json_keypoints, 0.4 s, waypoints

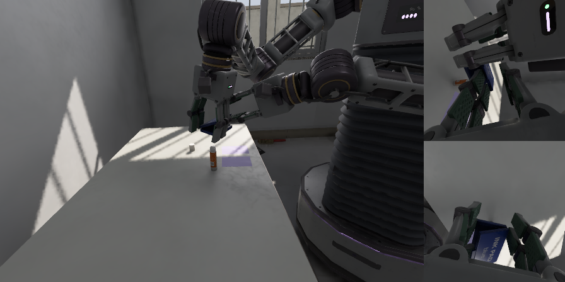R 634 -332 195, 4 -23 -97, 21 -95 23, 58. L 566 -313 229, 21 -91 -37, 9 -36 93, 30. Camera 947 17 358, -63 -67 -39, -72 70 -5
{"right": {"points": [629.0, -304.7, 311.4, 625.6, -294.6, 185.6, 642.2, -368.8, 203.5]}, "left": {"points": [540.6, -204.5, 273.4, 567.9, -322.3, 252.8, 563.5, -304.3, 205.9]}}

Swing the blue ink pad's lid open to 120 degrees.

{"right": {"points": [629.3, -304.7, 311.3, 626.9, -299.3, 186.6, 641.5, -364.3, 202.3]}, "left": {"points": [540.1, -203.8, 275.5, 567.4, -321.6, 255.0, 563.2, -303.7, 208.2]}}
